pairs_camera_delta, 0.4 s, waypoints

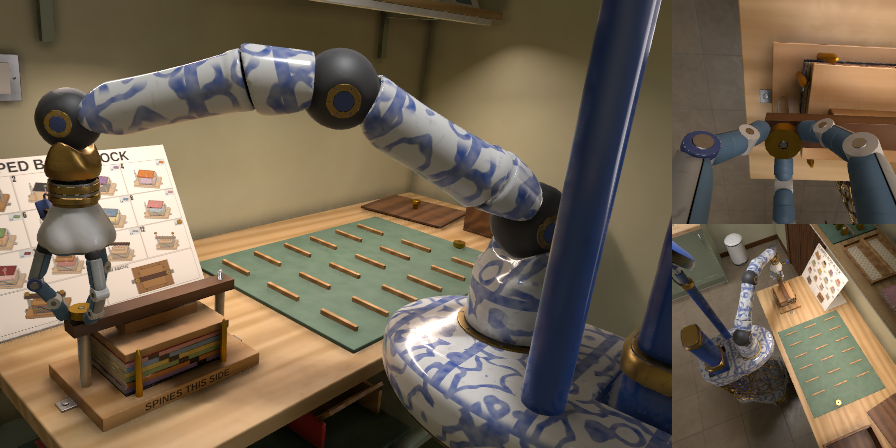R -338 112 768, -8 94 32, 94 -3 34, 27, tips 0 -23 147, 19 11 147, -17 10 146. Base. Camera 508, 8 -95 -31

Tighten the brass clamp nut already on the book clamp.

position x=+0 y=-1 z=+0 rotation rx=+2.1 ry=-24.9 rz=-8.8 grip=+7 thumb thumb_x=+0 thumb_y=-3 thumb_z=+0 index index_x=+4 index_y=+2 index_z=+0 middle middle_x=-3 middle_y=+2 middle_z=+0 | base forward=+0 left=+0 turn_left=+0.0
